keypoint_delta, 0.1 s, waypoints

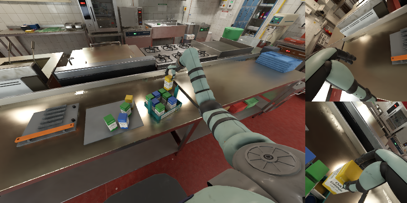R 129 372 605, 0 100 2, -60 -1 80, 39, tips 13 18 106, 21 69 107, 2 69 109. L -612 233 88, 0 100 0, 88 0 -47, 81, tips 13 10 103, 18 -89 104, 3 -90 105. Base. Head -22 41. Camera 568, 2 71 71, 100 -3 0

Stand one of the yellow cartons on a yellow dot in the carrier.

R500532503490500505507502483t500513498i499494499m500494499 L500500500500499499501500501 B500500500 E501500
